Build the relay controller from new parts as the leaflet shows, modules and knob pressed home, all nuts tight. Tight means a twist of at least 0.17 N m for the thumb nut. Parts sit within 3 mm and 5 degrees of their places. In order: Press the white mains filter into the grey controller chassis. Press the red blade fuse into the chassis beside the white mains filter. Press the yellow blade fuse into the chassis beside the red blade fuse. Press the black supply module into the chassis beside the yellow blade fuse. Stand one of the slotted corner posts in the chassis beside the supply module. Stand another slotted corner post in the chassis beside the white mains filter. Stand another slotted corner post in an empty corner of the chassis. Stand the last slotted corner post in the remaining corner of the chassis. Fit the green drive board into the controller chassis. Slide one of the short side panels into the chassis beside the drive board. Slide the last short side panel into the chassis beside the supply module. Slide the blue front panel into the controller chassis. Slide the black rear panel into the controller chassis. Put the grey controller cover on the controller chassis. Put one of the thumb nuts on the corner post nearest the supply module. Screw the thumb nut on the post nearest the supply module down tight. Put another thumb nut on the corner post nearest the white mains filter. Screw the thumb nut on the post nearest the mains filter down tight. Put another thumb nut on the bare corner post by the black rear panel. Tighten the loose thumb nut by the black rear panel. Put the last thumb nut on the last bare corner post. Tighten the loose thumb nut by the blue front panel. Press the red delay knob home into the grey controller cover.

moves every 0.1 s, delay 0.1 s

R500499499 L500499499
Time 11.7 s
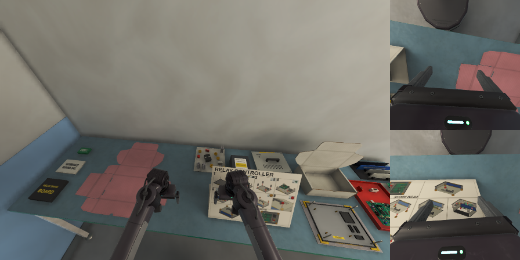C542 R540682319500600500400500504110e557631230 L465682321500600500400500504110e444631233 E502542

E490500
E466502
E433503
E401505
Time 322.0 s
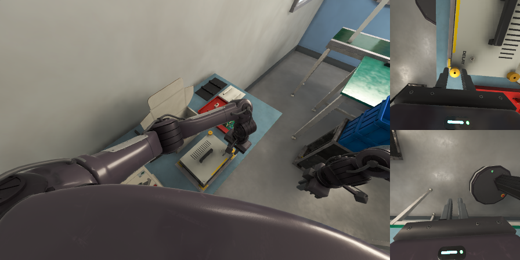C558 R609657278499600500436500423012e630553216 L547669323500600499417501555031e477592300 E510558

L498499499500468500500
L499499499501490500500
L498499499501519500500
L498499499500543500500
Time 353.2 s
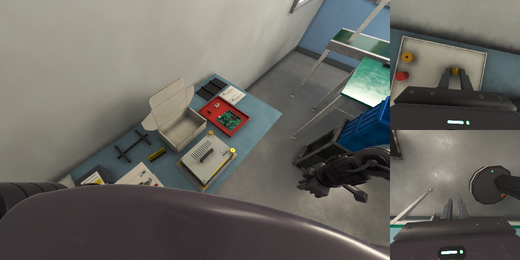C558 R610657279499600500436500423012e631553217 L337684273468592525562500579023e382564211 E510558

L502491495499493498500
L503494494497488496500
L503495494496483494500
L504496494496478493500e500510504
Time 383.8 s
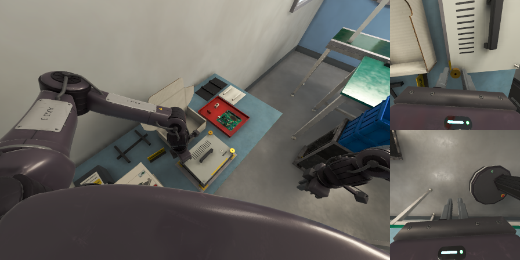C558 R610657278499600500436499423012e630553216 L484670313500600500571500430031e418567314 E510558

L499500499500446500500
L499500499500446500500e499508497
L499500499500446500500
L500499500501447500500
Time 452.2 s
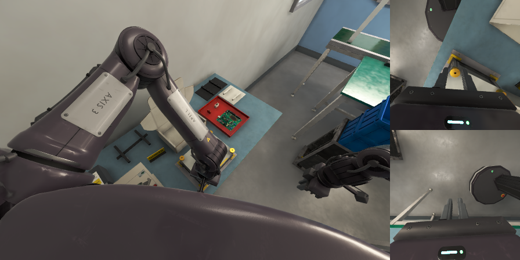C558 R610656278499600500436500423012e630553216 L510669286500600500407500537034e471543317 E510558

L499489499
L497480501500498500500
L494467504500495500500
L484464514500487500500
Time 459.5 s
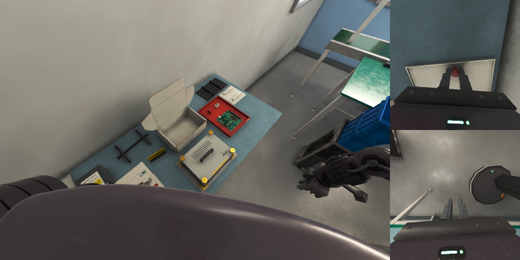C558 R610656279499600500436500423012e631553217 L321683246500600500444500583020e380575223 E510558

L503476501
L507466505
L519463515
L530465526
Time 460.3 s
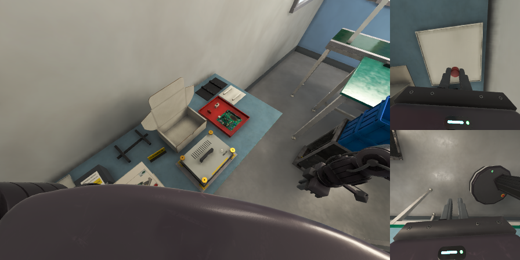C558 R610656279499600500436500423012e631553217 L342660265499600500447500585020e381560211 E510558

L544484539501504499500
L544483538500504499500e491488516
L545483537500505500500e490488519
L545484537500505500500e489487523
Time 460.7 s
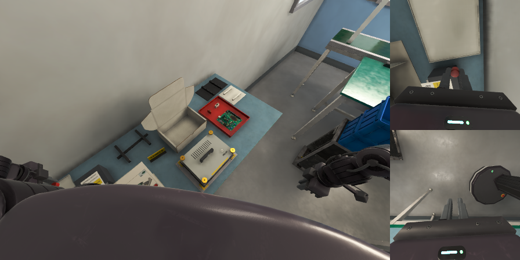C558 R610656279499600500436500423012e631553217 L362652283500600500453500588020e377554217 E510558

L546485537500505499500e488490529
L547486536500505499500e488491534
L548487533500505500500e490495536
L550488531500505500500
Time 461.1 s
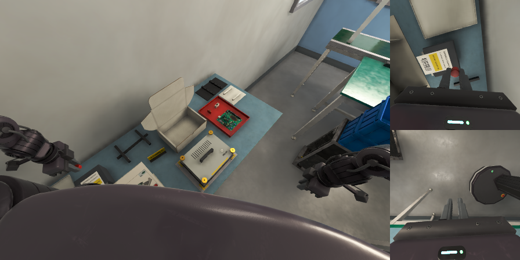C558 R610657279499600500436500423012e631553217 L383647298500600500460500591020e372551231 E510558

L552489529501506499500
L554491524500506499500
L556493520500505500500
L558494516500506500500
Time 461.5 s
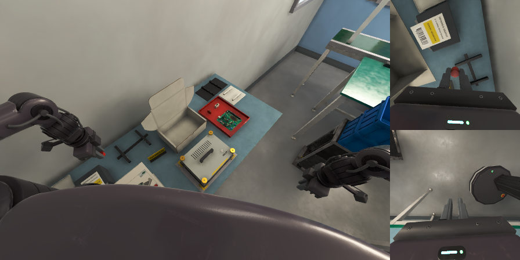C558 R610657279499600500436500423012e631553217 L407643310500600500467500595020e371551251 E510558

L559495513500506500500
L559496512500505499500
L559498511500505499500
Re500501501 L559499509500506500500e526499560
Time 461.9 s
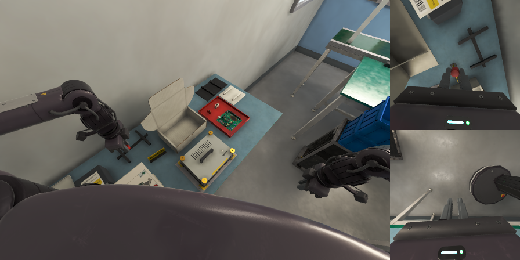C558 R610657279499600500436500423012e631553216 L433641316500600500476500597020e376552275 E510558

L559501507500506500500e532496560
L560502507501506499500e539495557
L561504505500505499500e547492553
L560504505500505500500e555489551
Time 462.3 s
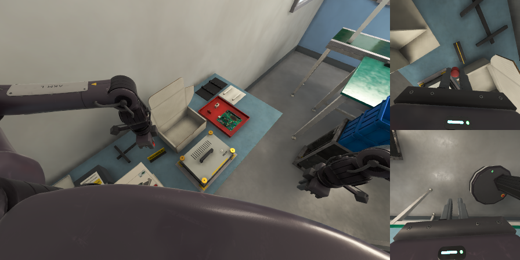C558 R610656278499600500436500423012e631553216 L460642319500600500484500599020e393549300 E510558

L560505504501505500500e556496543
L560505503500505499500e558501535
Re501499503 L559506503500505499500
L559506503501505499500
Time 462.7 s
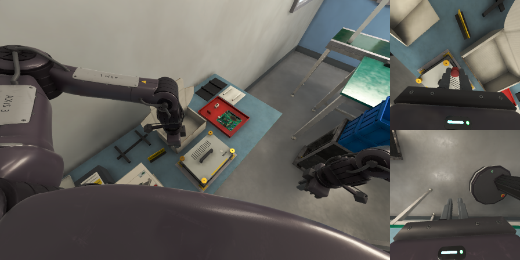C558 R610657278499600500436500423012e630553216 L486646321500600500492500600020e418550316 E510558

L559507502500505500500
L560505503500504499500e561505511
L559506503500503499500
L557507503501503500500
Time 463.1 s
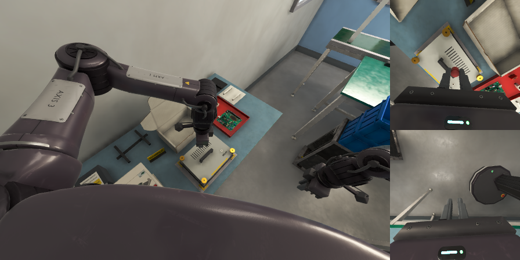C558 R610656278499600500436500423012e630553215 L513648323500600499498501600020e445552321 E510558

L553512502
L545518502501501499500
L530525501
L515529501
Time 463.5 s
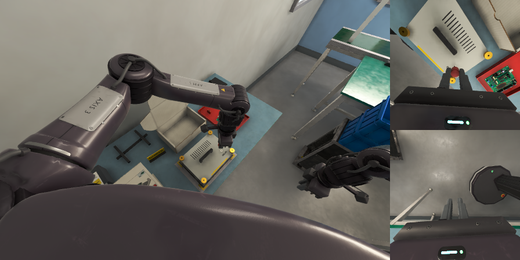C558 R609656278499600500436500423012e629553215 L533656324499600500500500600020e465559318 E510558

L505523501
L500514500
L498507499e505501498
hold
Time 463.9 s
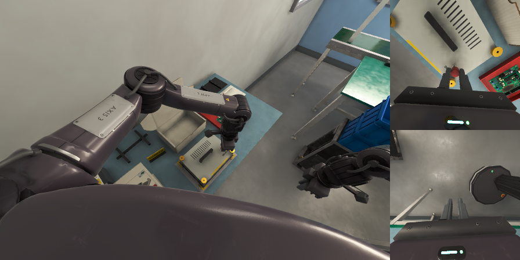C558 R609656278499600500436500423012e630553215 L535664324500600500500500600020e468563317 E510558

hold
hold
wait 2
L498499499
L497499499
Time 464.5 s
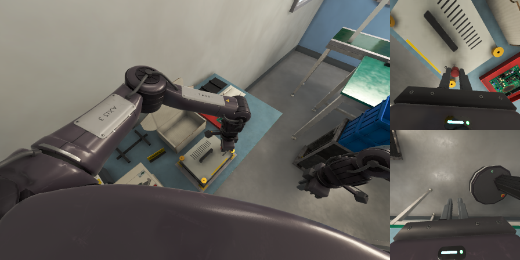C558 R609657278499600500436500423012e630553216 L535664324500600500500500600020e468562317 E510558

L497499500
hold
L498499499
hold
L499500499
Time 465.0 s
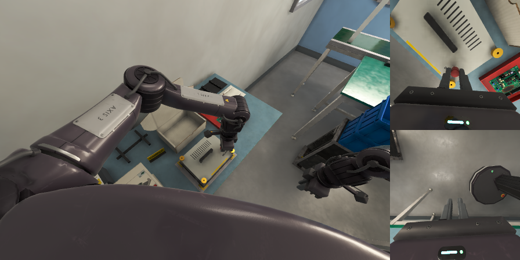C558 R609657278499600500436500423012e630553216 L534664324500600500500500600020e468562317 E510558

L499503498
L499506497
L499508498
L499509499
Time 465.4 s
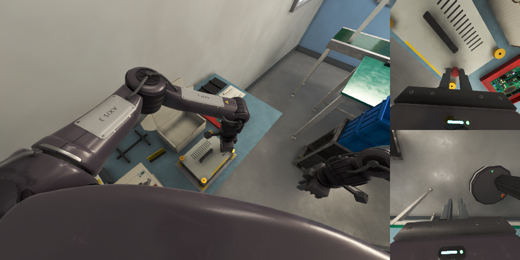C558 R609657278499600500436500423012e630553216 L534667324500600500500500600020e468564316 E510558

L499509499
L499509499
L499509499
L498511499
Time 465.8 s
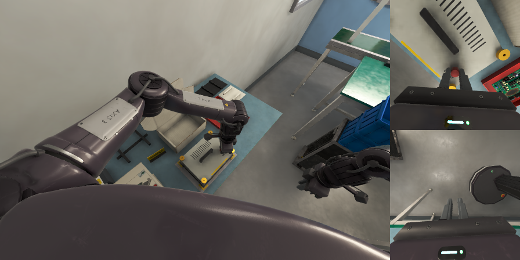C558 R610657279499600500436500423012e630553216 L535669325500600501500499600020e470566316 E510558

hold
L498511499499500500500
hold
hold
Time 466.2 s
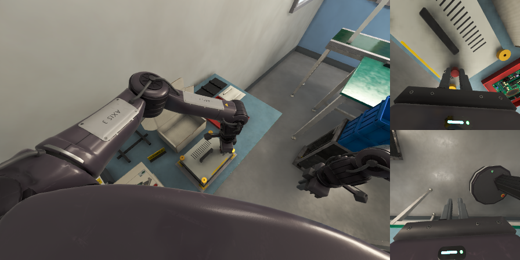C558 R610657279499600500436500423012e631553217 L535669325500600500500500600020e470566317 E510558

L499505499
L499500499500500500512
L499499499
hold
L498499499
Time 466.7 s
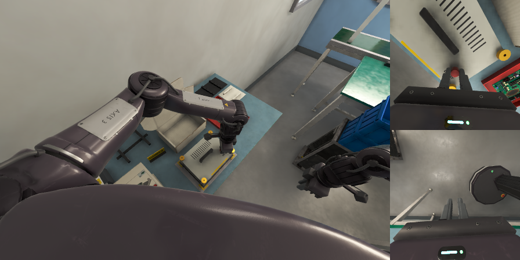C558 R610657278499600500437499423012e630553216 L534669324500600500500500600031e469565316 E510558

L498498498
L498496499
L499494499
L499490499
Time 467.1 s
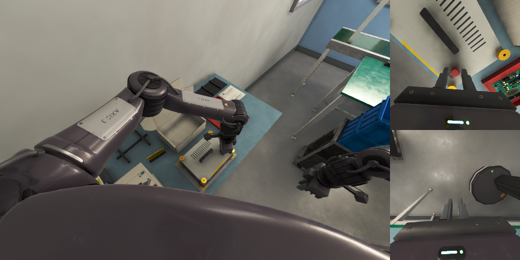C558 R609656278499600500436500423012e630553216 L534668324500600500500500600032e468565316 E510558

L499485499
L499475496
L499465491500500500528
L500458485e499472504
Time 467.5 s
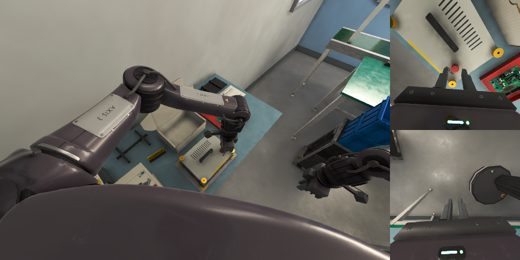C558 R609657278499600500436499423012e630553215 L534659323500600500500500600032e466560318 E510558

L500456479e502460502
L499462479e502462500
L499470482e505470497
L499480488e504480497
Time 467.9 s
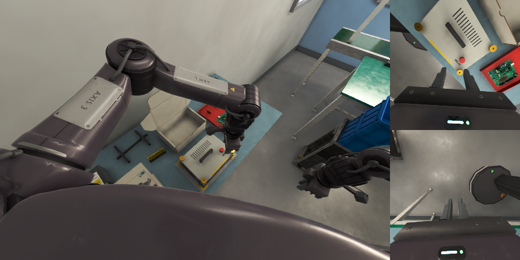C558 R609657278499600500436500423012e630553216 L535642315500600500500500600057e466544318 E510558

L499488493e504486497
L499495496
L499498499
hold
